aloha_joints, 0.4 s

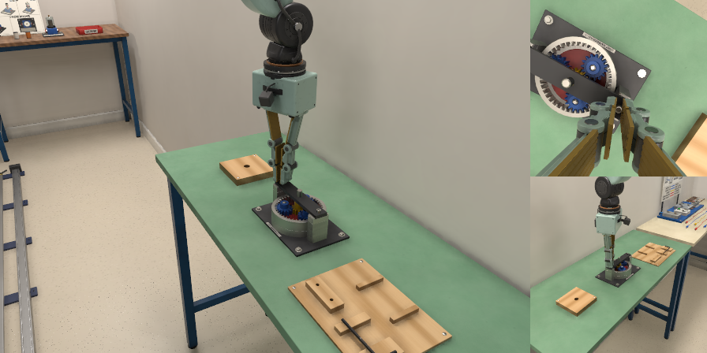R joints 11 43 98 0 39 -24, 826 -154 101, 0 0 -100, -23 97 0, 8. Torso joints 155. Base. Camera 256 -854 575, 52 71 -47, 80 -59 0
[0.190, 0.755, 1.702, -0.002, 0.681, -0.425, 0.04, 0.155, 0.000, 0.000, 0.000]

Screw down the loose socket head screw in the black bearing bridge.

[0.190, 0.752, 1.708, 0.002, 0.674, 0.243, 0.03, 0.155, 0.000, 0.000, 0.000]
